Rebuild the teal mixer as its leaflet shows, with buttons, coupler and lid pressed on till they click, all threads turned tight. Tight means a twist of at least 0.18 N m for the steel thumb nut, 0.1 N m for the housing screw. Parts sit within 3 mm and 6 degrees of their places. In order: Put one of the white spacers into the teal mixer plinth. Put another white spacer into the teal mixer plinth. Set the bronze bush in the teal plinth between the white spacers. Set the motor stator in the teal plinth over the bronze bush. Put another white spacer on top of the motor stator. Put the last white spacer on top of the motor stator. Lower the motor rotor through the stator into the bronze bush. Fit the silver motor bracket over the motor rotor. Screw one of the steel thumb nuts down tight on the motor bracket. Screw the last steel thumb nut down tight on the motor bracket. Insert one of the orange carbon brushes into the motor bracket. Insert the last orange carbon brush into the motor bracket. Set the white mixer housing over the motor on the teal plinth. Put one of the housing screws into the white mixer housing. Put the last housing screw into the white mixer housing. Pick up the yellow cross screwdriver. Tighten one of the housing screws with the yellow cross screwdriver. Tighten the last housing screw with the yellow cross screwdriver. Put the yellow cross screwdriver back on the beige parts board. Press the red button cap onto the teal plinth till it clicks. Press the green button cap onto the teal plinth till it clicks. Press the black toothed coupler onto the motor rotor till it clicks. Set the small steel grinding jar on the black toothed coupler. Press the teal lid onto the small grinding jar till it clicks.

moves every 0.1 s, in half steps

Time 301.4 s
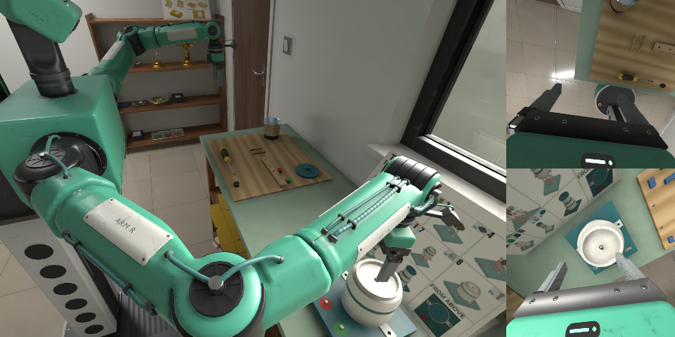C535 R573621337503600500496500400096e495576284 L463587548500600499535499406110e371546552

R468502596499466493492e518494527
R465516601499464493500
R465520601501466494493
R465520601503466495500
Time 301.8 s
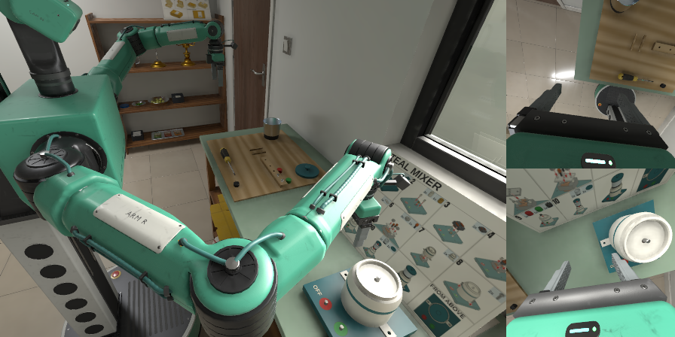C535 R566625360508600501523499403081e499576289 L464587548500600499535499406110e371546552

R466518599504464493492
R465518601504464493500e524506546
R465520601504466493493e524506550
R465518601504466493500e523508552
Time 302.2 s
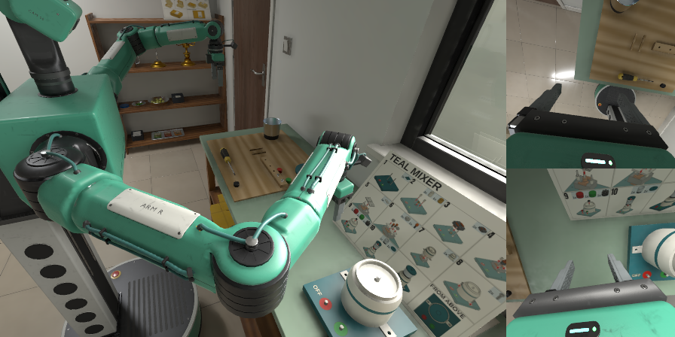C535 R559630382512599506548499412066e504578298 L463587548500600499535499406110e371546552

R465520601504464496492
R465518601504464496500
R464520600505466494492
R464518600505466494500e518512563
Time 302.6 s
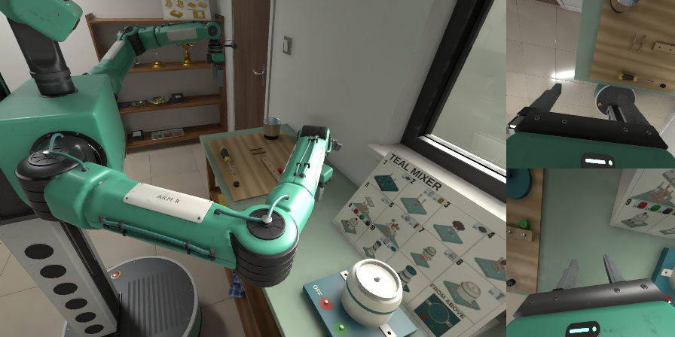C535 R551634405514598512570499428050e508581310 L463587548500600499535499406110e371546552

R464518600507466495493e517514569
R464518600506466496500e515516570
R464520600506466496492e513516573
R465518601506466496500e509518576
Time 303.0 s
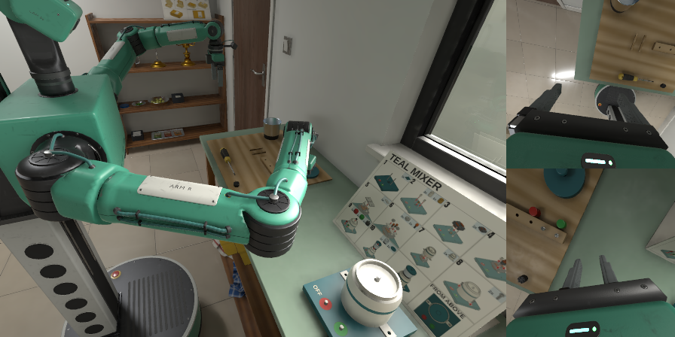C535 R544639428512597520586500449035e512584325 L463588548500600499535499406110e371546552

R463518602506464496493e506520579
R462518599508464497500e502520577
R463520598508466497493e498520575
R466520590508468497500e496520576
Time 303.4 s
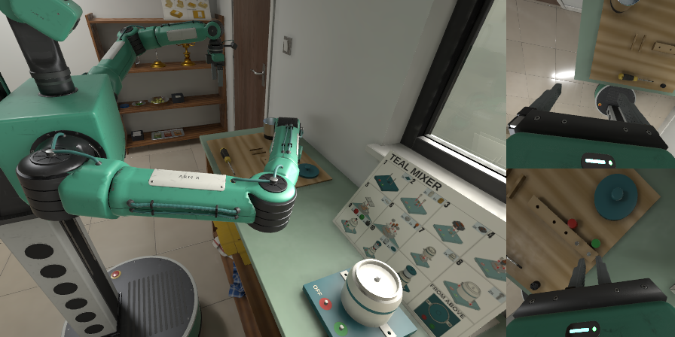C535 R536643451508596527597500474021e513587342 L463588548500600499535499406110e371546553

R472524575505472498500
R483528543505484498500
R491530513
R498518499
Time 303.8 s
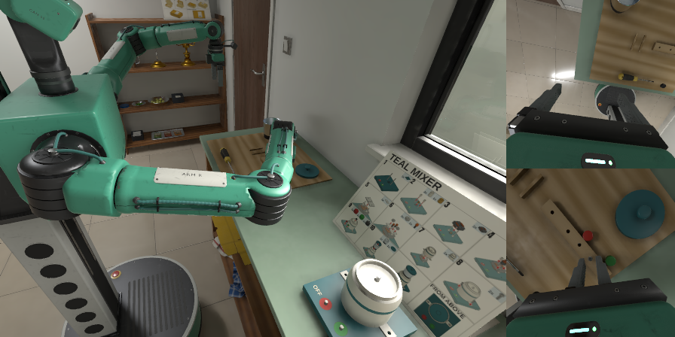C535 R533650459505595530599500484021e511592351 L463587548500600499535499406110e371546552

hold
hold
hold
hold
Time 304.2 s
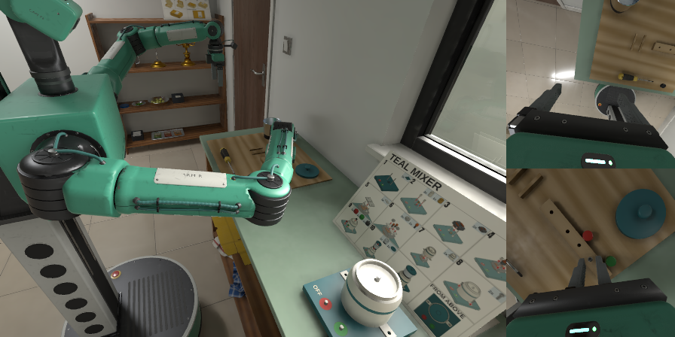C535 R533650459505595531599500484021e511593351 L463587548500600499535499406110e371546553

hold
R501496494
hold
hold
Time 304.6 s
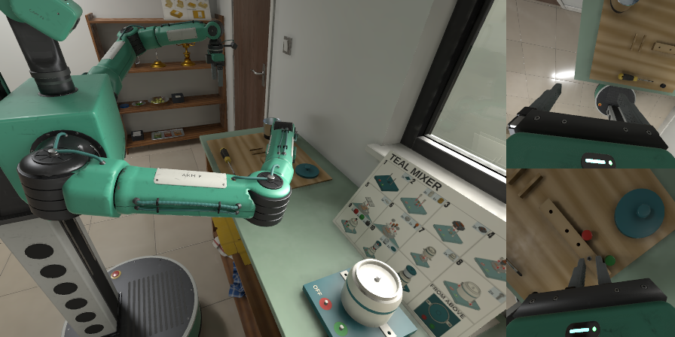C535 R533650459505595531599500484021e511592351 L463587548500600499535499406110e371546553

hold
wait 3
R496512500
R494526504
R496530503
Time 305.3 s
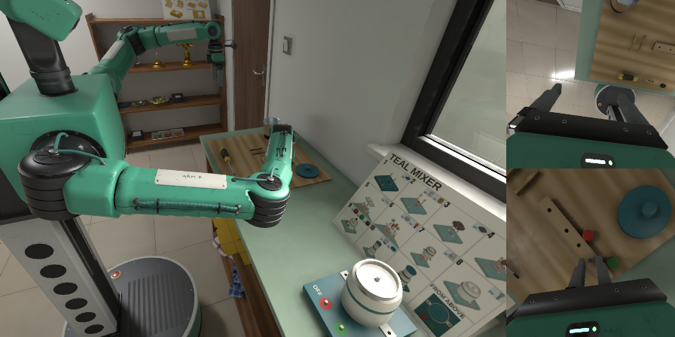C535 R533654460505595530599500484021e511594351 L463587548500600499535499406110e371546553

R497522501
R496512498
hold
hold
R499496497500500500488
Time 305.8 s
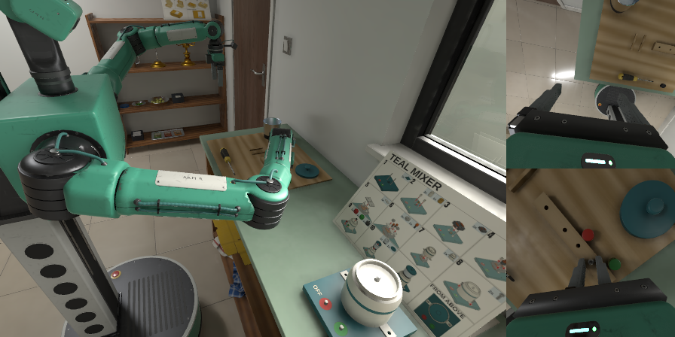C535 R532656460505595531599500484021e511596352 L463587548500600499535499406110e371546552

hold
hold
hold
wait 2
R499496497
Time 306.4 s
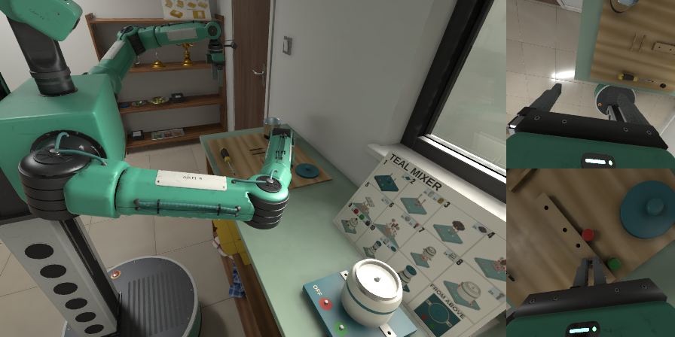C535 R532656460505595530599500484010e511596352 L463587548500600499535499406110e371546552

R499482497
R499466497
R498462499
R498470499e503480504
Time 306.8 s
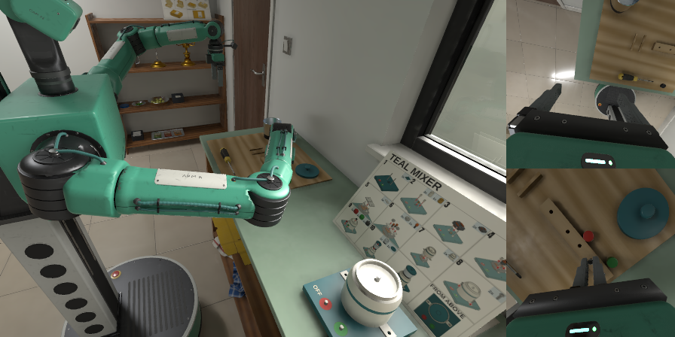C535 R533651460505595531599500484010e511593352 L463587548500600499535499406110e371546552

R499484497
R499492497
hold
hold
hold
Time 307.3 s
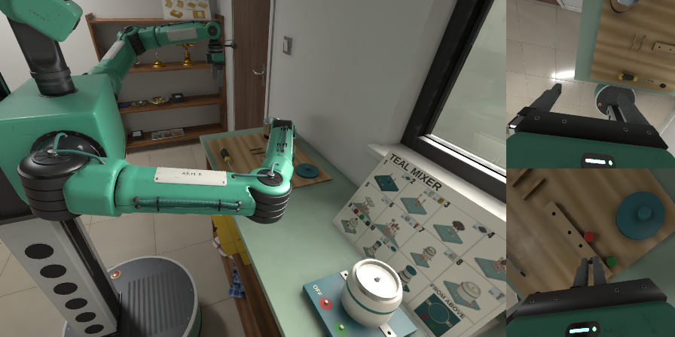C535 R533649460505595530599500484010e511591352 L463587548500600499535499406110e371546552

R504480484500498500500
R508464466500496500500
R519464436500494500500
R525472410500492500500
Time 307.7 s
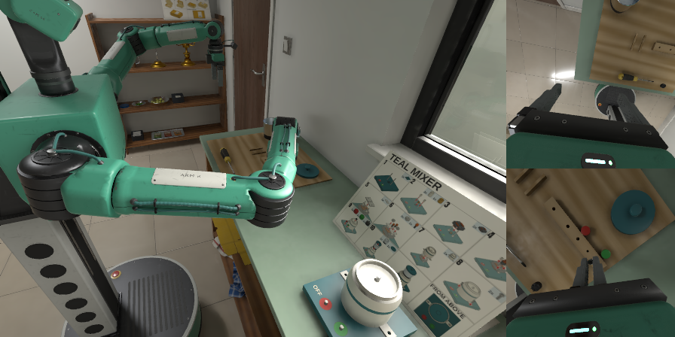C535 R535643453505595530599499487010e512589344 L463587548500600499535499406110e371546552

R529476396500490500500
R529478396500488500500e496486413
R528478398499490502500
R530476399500490500500
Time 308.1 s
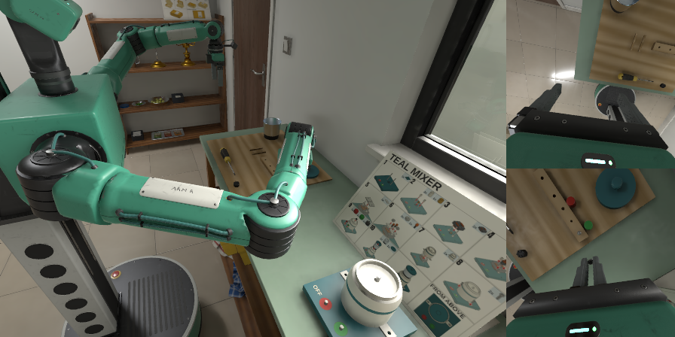C535 R541638430502595531600500494010e511587325 L463587548500600499535499406110e371546553

R528480398500490500500
R529478396500490500500
R529478396500490500500e482486433
R528478398500490500500
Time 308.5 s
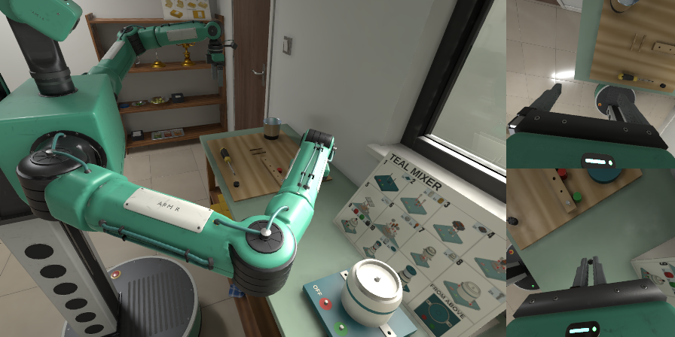C535 R548634408500595531600499502010e507585307 L463587548500600499535499406110e371546553

R528476398500490500500
R528476398500490500500
R528478398500490500500
R528478398499490502500e478486455
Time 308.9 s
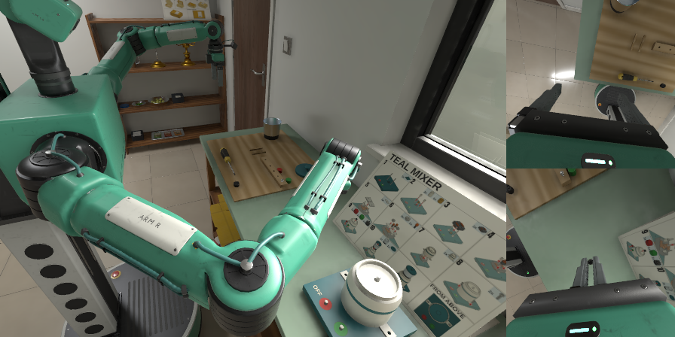C535 R554629385497595531599499510010e501584293 L463587548500600499535499406110e371546552

R528478398499490502500
R528478398498490499500
R528480398498490499500
R527478400500490500500
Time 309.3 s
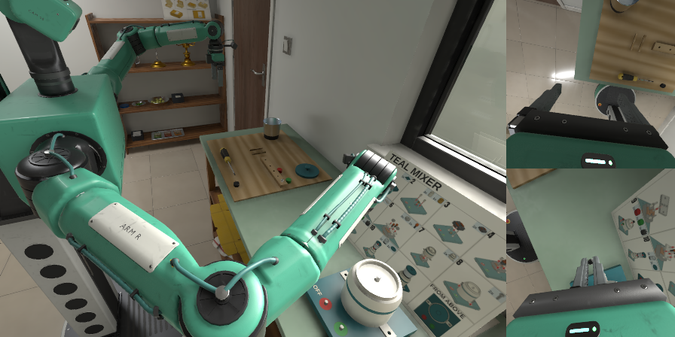C535 R561625363495595530598500518010e495581284 L463587548500600499535499406110e371546552

R527478400500490500500
R527478400500490500500e484486479
R527476400500490500500
R527476400498490499500
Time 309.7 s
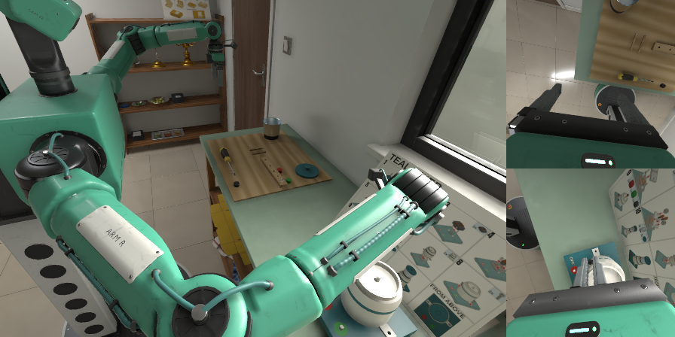C535 R568620341492595530597500526010e492579278 L463587548500600499535499406110e371546553

R527480400498490499500
R527482400501490498500
R527496402501490498500
R522516410498490499500e507496508
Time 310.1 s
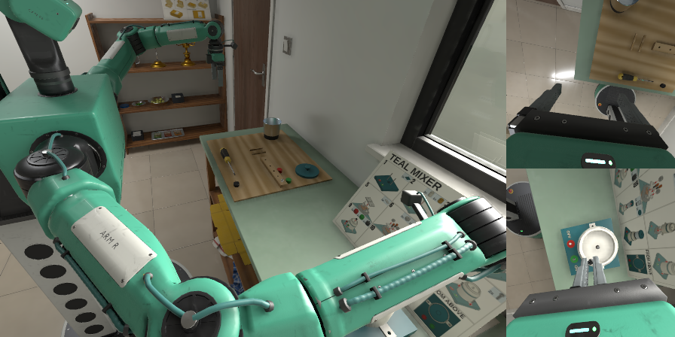C535 R574617318490595530594499533010e491578277 L463587548500600499535499406110e371546553

R516544436
R511568465498498499500
R503582486
R500584496
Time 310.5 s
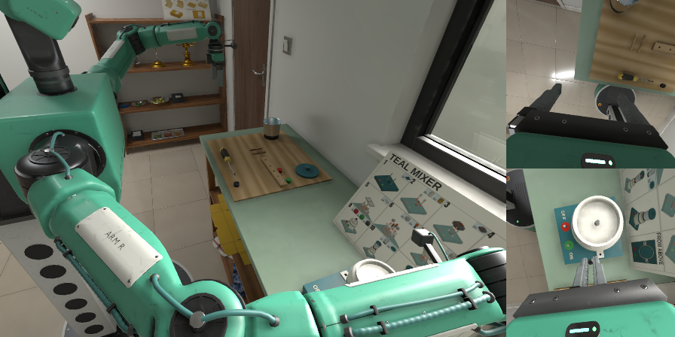C535 R577631309489595529593500536010e491582278 L464587548500600499535499406110e371546553

R498580499
R497570501
R497552501e507512508
R498532499e505506507
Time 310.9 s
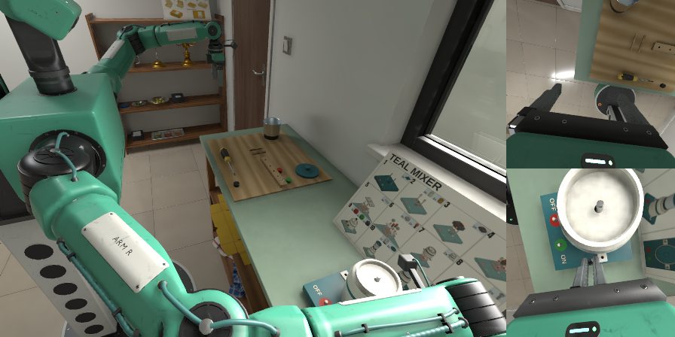C535 R577647309489595529593500536010e491587278 L464587548500600499535499406110e371546553

R498510499
R497502501
hold
hold
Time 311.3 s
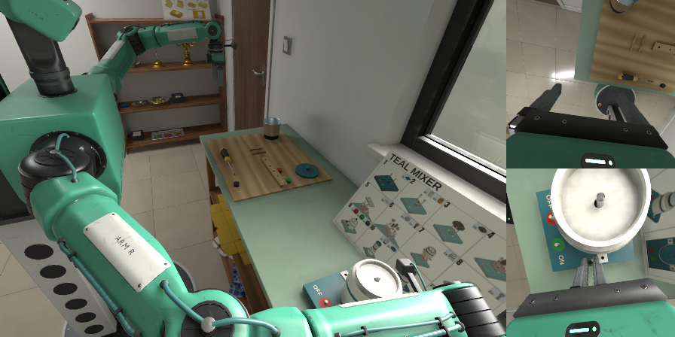C535 R577648309489595529593500536010e491587278 L464587548500600499535499406110e371546552

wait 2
R497496501
R496496503
R496498503
hold
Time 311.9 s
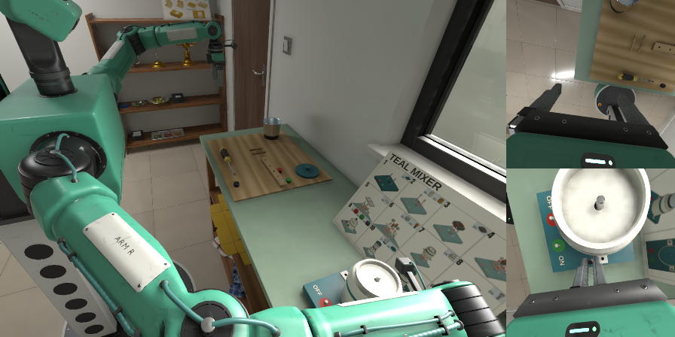C535 R577648309489595529593500536010e491587278 L463587548500600499535499406110e371546552

hold
hold
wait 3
R512500504
R525502508499500502500
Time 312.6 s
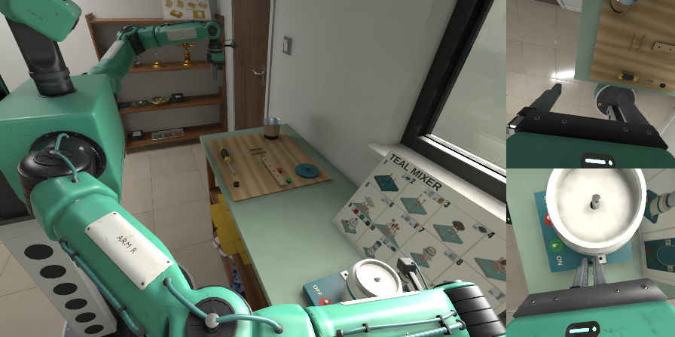C535 R579649309489595529593500536010e492588280 L463587548500600499535499406110e371546552

R527504509
R521506506497500501500
R510502503
hold
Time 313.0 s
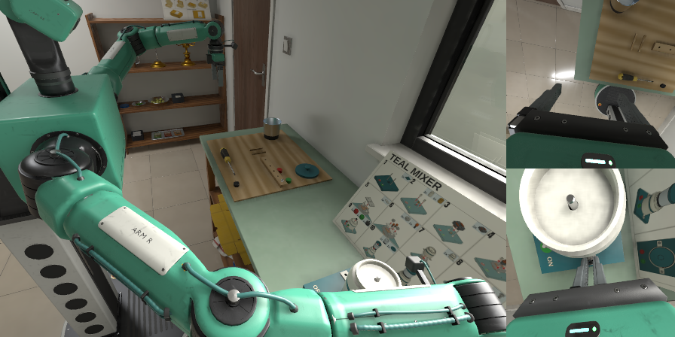C535 R583650311488595527593502536010e497589287 L464587548500600499535499406110e371546552

hold
hold
hold
R497502501
R497504501
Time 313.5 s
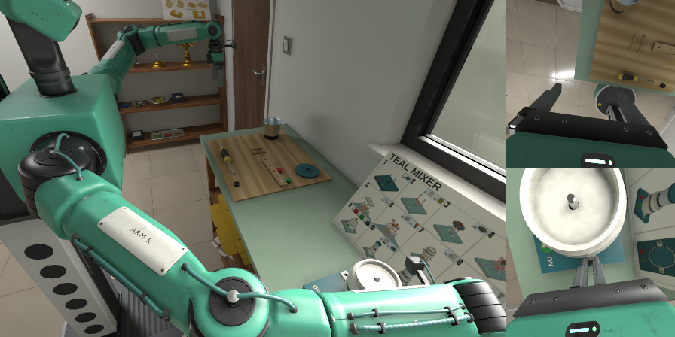C535 R583650311488595527593501536010e497589287 L464587548500600499535499406110e371546552

R497504501
R498504499
R498504499
R496504500
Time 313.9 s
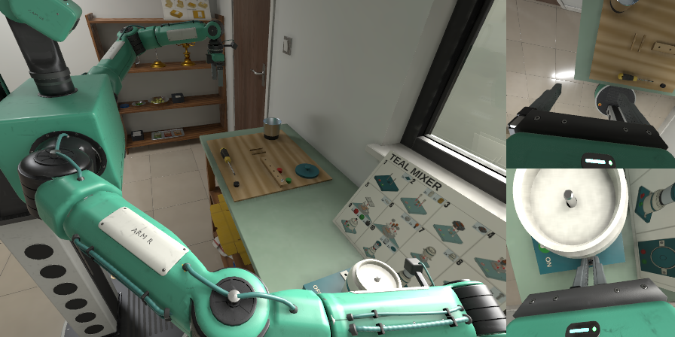C535 R583652311488595527593501536010e497589287 L463587548500600499535499406110e371546552

R496506500
R498508499
R498508499
R498504499
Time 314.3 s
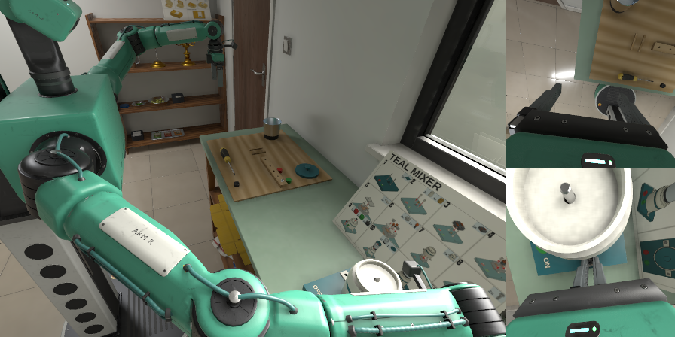C535 R583654311488595527593501536010e497590288 L463587548500600499535499406110e371546552

hold
hold
R497498501500500500507
hold
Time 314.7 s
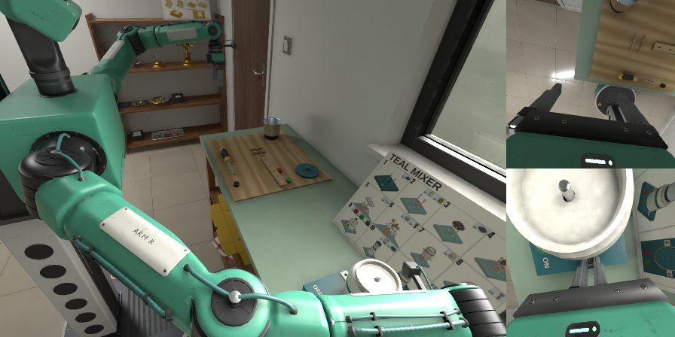C535 R583654310488595527593501536017e497590288 L463587548500600499535499406110e371546552

R497496501
R497480501
R498458499
R496434498
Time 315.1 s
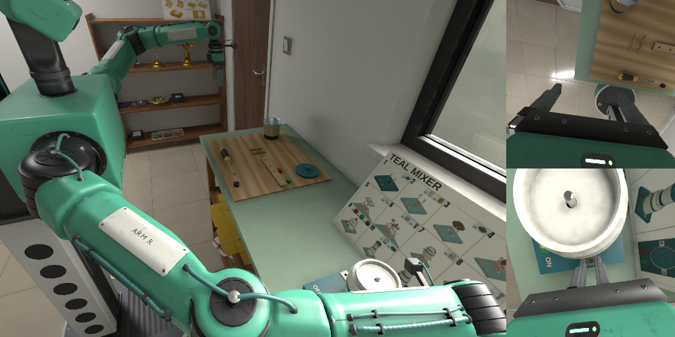C535 R583650311488595527593501536017e497589287 L464587548500600499535499406110e371546552

R496418500
R497410501e502464501
R497408501e504460504
R494412508e506466505
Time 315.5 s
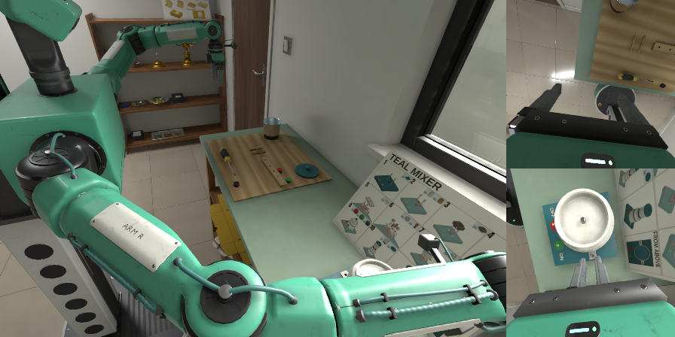C535 R583631310488596527593501536017e497581285 L463587548500600499535499406110e371546552

R489418521e504472504
R485440544500518500500e494482490
R481468566500542500500e483494476
R472494584502552501500
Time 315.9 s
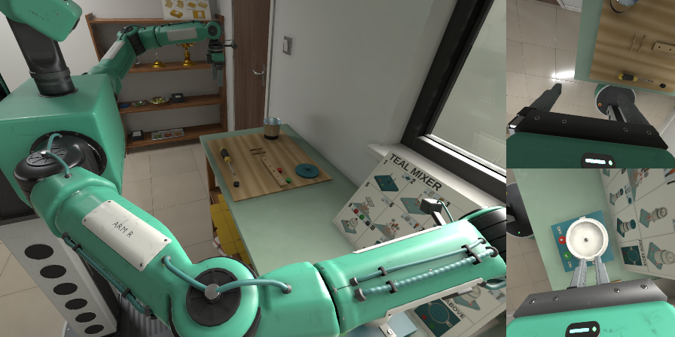C535 R580619320493596528598501521017e494577282 L464587548500600499535499406110e371546552

R468510596502552501500
R468518600502552501500
R468518600502554501500
R468518600500554500500e501504503
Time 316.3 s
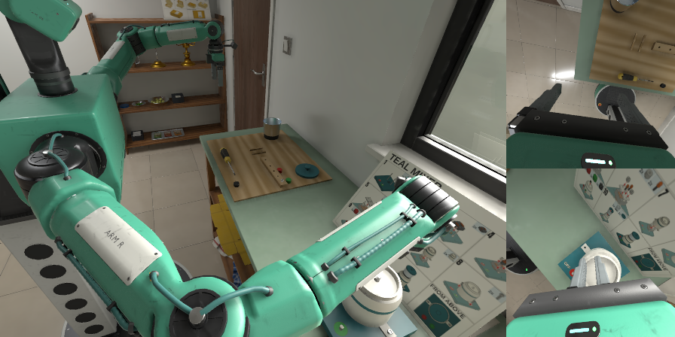C535 R574622341505595529598501481017e491580278 L464587548500600499535499406110e371546552

R468518600500554500500e511500514
R466518599502554501500e516502521
R467520598502554501503
R467518598500552500500
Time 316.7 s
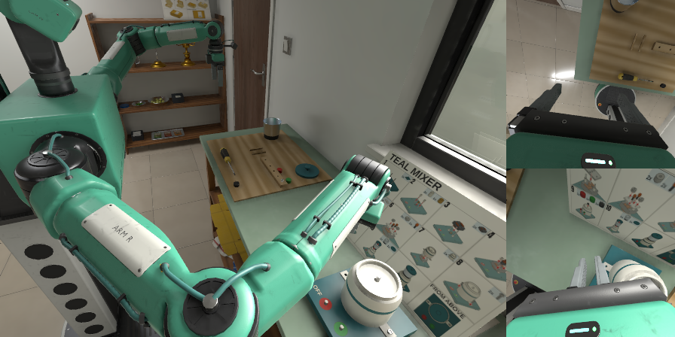C535 R567627364516595525582501443019e494580282 L463587548500600499535499406110e371546552

R467518598500552500500
R465520597500554500500
R465518597500554500500e539502571
R465518597501554498500e539502579
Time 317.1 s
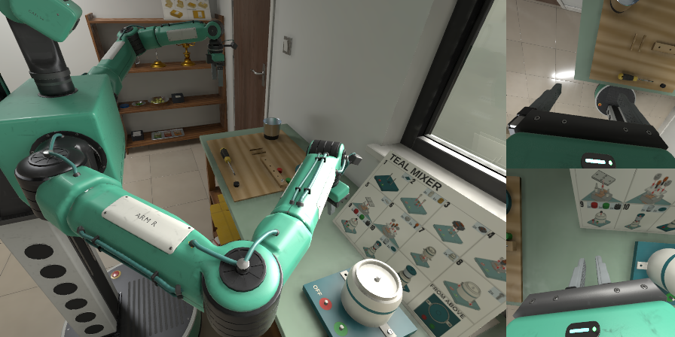C535 R560631385525595516553500415020e502581294 L463587548500600499535499406110e371546552

R464518594501554498500e539502588
R462520595502554501500
R464518596502554501500
R464516596500552500500
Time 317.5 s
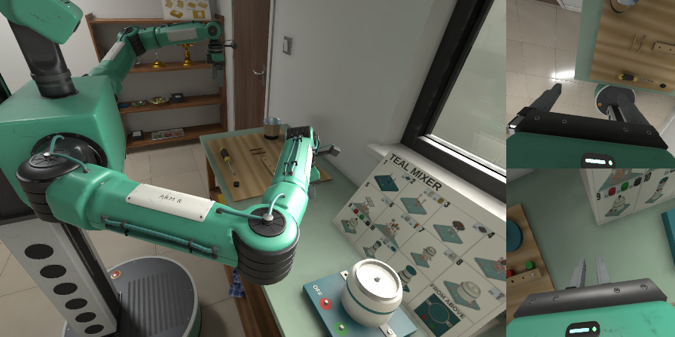C535 R552636407530595505515500401020e510582315 L463587548500600499535499406110e371547552

R463518593500552500500
R463518593500554500500
R463518593500554500500e504512623
R462520595500554500500e495510623
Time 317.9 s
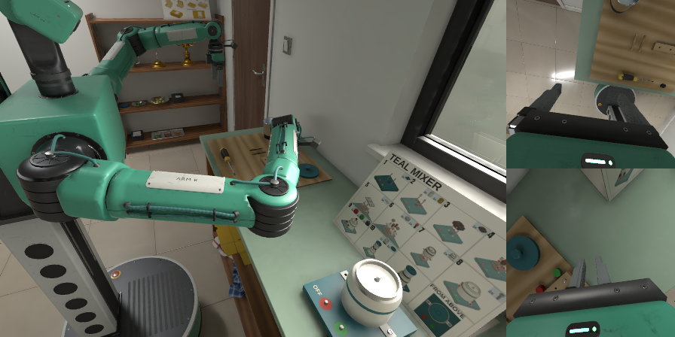C535 R545640428529595492475499403020e513585341 L463587548500600499535499406110e371546552

R460520594500552500500
R462522586500548500500
R467522575501544498500
R479528547501530498500
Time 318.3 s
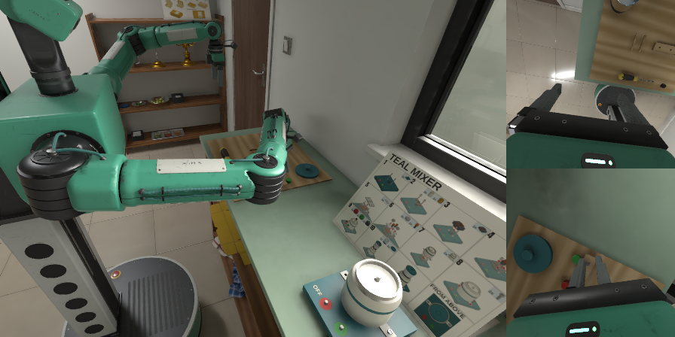C535 R537645448524595481441499420020e509589366 L463588548500600499535499406110e371546552

R491530518
R498520499
hold
hold
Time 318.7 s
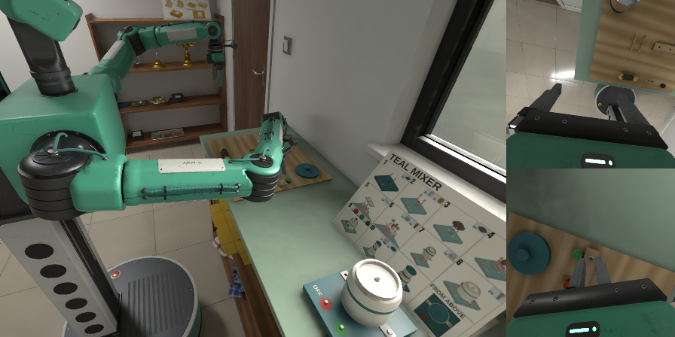C535 R536650450524595480437500423020e507592370 L463587548500600499535499406110e371546552

hold
hold
hold
hold
R500498496
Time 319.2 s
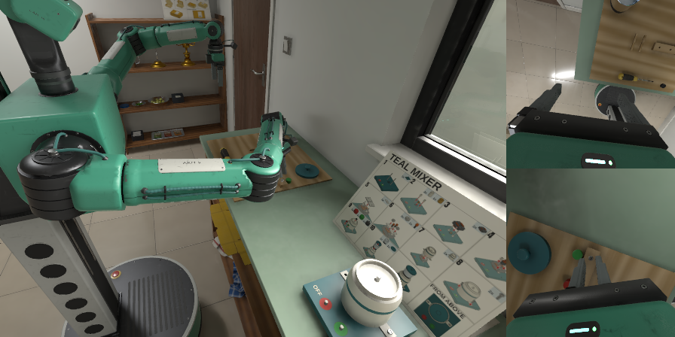C535 R536650451524595480437500422020e508592369 L463587548500600499535499406110e371546552

hold
R500498496
hold
hold
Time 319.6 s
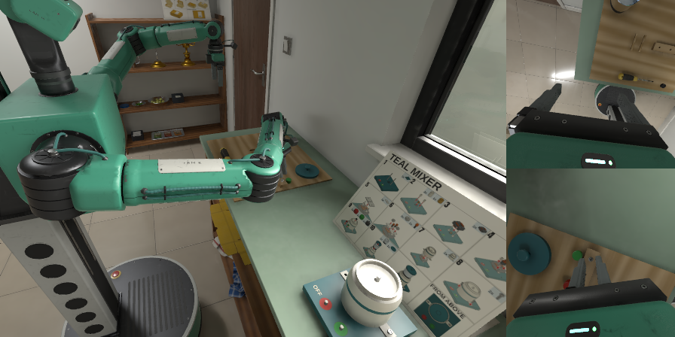C535 R536650450524595480437500422020e508592369 L463587548500600499535499406110e371546552

hold
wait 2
R501514498
R501528498e496510504
R501528498
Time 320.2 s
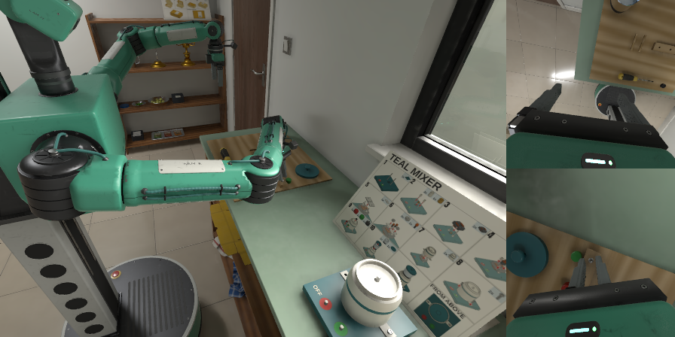C535 R537654450524595480437500422020e507594369 L463587548500600499535499406110e371546552

R501520498
R499512497
hold
hold
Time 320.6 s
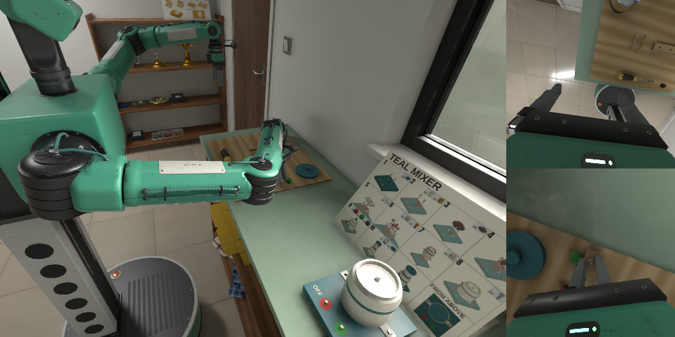C535 R537656450524595480437500422020e507595370 L463587548500600499535499406110e371546552

R499498497501500498489
hold
hold
hold
R497494496500500500497
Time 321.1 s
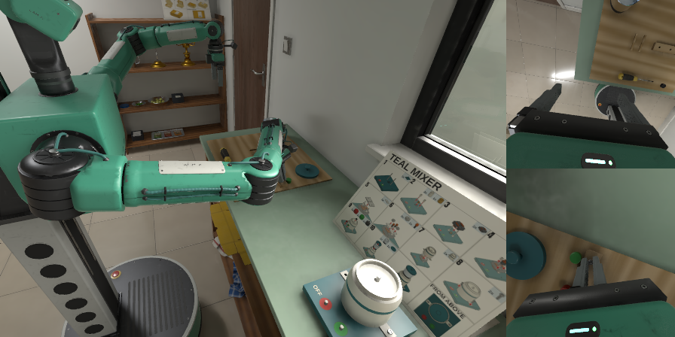C535 R537656450525595480437500422010e507595370 L463587548500600499535499406110e371546552

R497480496
R498466499
R498464499
R499470497
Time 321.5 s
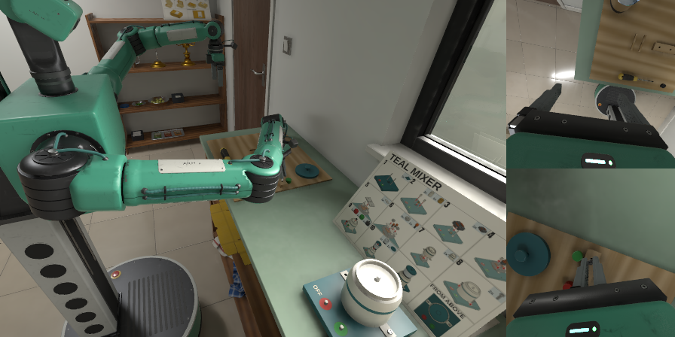C535 R536651450525595480437500422010e508593369 L463587548500600499535499406110e371546552

R499482497
hold
hold
R499498497
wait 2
